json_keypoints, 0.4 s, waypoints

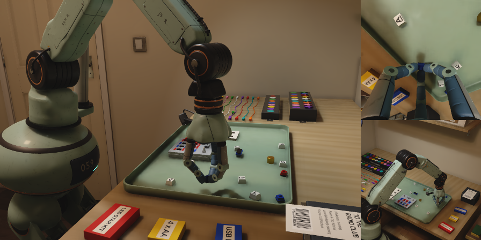R 496 -167 46, 0 -1 -100, 91 42 0, 8, tips 0 -15 146, 10 8 145, -6 4 143. Base. Camera 644 -768 352, -32 91 -27, 95 32 -4
{"arm": {"points": [496.6, -165.9, 166.3, 483.8, -172.4, 46.3, 508.9, -160.8, 46.2], "thumb": [0.0, -14.8, 145.7], "index": [10.4, 8.1, 145.2], "middle": [-6.1, 4.2, 143.0]}, "base": [0.0, 0.0, 0.000]}

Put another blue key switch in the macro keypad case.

{"arm": {"points": [455.9, -95.1, 181.2, 445.9, -97.6, 61.2, 465.6, -94.4, 61.2], "thumb": [0.0, -11.2, 143.8], "index": [8.4, 2.1, 143.2], "middle": [-5.7, 4.1, 142.8]}, "base": [0.0, 0.2, 0.000]}
